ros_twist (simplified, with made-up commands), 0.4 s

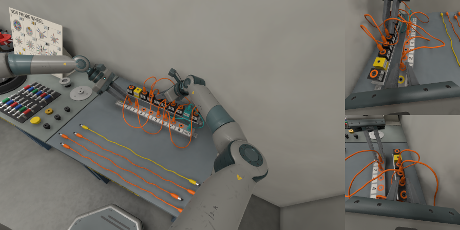R 779 16 91, 18 68 -72, 97 -26 0, 22. L 693 166 60, 18 -69 -70, -97 -26 0, 22. Base. Camera 263 -250 682, 58 20 -79, 42 -90 8

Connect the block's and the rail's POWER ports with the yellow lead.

right_twist: {linear: {x: -0.044, y: -0.063, z: 0.152}, angular: {x: -0.21, y: 0.00, z: 0.02}}
right_gripper: {position: 0.022}
left_twist: {linear: {x: -0.033, y: 0.036, z: 0.179}, angular: {x: 0.23, y: 0.02, z: -0.02}}
left_gripper: {position: 0.022}
cmd_vel: {linear: {x: 0.000, y: 0.000}, angular: {z: 0.000}}
